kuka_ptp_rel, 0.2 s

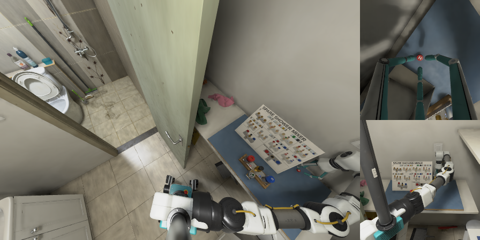R joints 77 87 -70 40 -94 92 -10, 352 -834 917, 0 0 -100, -79 62 0, 34, tips 0 -23 200, 20 12 200, -20 12 199. Torso joints 318. Base. Camera 94 -4 1828, 50 8 -86, 15 -99 -1

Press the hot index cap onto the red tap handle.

PTP_REL {A1 -0.07, A2 -0.04, A3 0.05, A4 -0.13, A5 0.01, A6 -0.03, A7 -0.09}
